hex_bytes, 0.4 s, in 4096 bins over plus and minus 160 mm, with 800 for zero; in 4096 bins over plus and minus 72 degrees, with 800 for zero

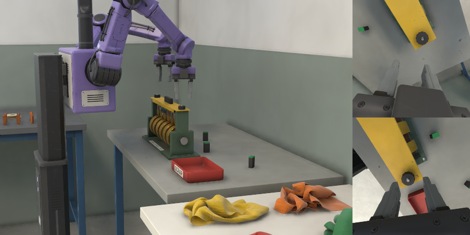R 30 278 2080, 0 100 0, 100 0 3, 44. L -58 247 2476, 0 100 0, -91 0 41, 44. Base. Camera 1356, 0 17 98, 100 0 0

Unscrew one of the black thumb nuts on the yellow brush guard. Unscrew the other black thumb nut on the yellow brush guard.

8027EC80F7FD80180D8888F08338A98037FFCC2876800800800
